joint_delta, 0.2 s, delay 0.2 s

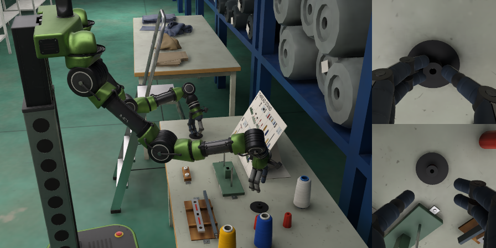R joints 27 40 65 36 -87 117, 682 -448 857, 0 0 -100, -77 -64 0, 51, tips 0 -35 145, 12 34 146, -12 34 146. L joints 8 23 76 39 -89 105, 629 230 762, 0 0 -100, 35 -94 0, 17, tips 0 18 146, 12 -15 147, -12 -17 147. Torso joints 555. Base. Camera 37 -1706 1802, 24 87 -44, 96 -28 -2

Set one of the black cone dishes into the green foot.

R500500500500500500501t500500500i500500500m500500500 L489500519498489517483t500492497i500505498m500507498
